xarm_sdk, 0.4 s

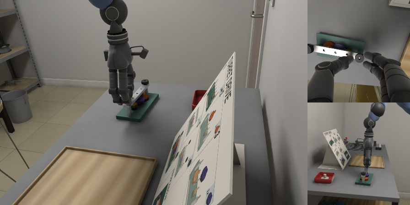R 705 -57 906, 0 0 -100, -27 -96 0, 27, tips 0 -26 176, 15 24 178, -15 24 178. Base. Camera 795 -805 1282, -1 88 -48, 100 -4 -8
arm.set_servo_cartesian([704.9, -56.9, 906.4, 179.8, -0.2, -15.5])
arm.set_gripper_position(152)
arm.move_thumb(0.0, -25.9, 176.3)
arm.move_index(15.2, 24.1, 177.8)
arm.move_middle(-15.2, 23.5, 177.7)
base.move(0.0, 0.0, 0.0)

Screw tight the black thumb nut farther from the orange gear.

arm.set_servo_cartesian([703.5, -57.9, 906.0, 179.8, -0.2, 31.4])
arm.move_thumb(0.0, -26.0, 176.3)
arm.move_index(15.2, 24.2, 177.7)
arm.move_middle(-15.2, 23.4, 177.7)
